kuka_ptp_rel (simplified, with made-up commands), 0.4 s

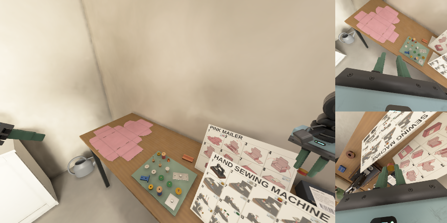R joints 110 77 -82 115 -80 109 -74, 351 -415 1153, -4 -3 -100, 92 39 -5, 20. L joints 68 102 -31 129 -82 65 21, 375 406 1247, 66 -17 -73, -24 -97 0, 30. Torso joints 508. Base. Camera 118 2 1463, 89 2 -45, 2 -100 0

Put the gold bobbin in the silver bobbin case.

R: PTP_REL {A1 -5.37, A2 8.58, A3 -1.23, A4 -8.33, A5 -8.92, A6 -1.85, A7 2.97}
R: GRIP(15.7)
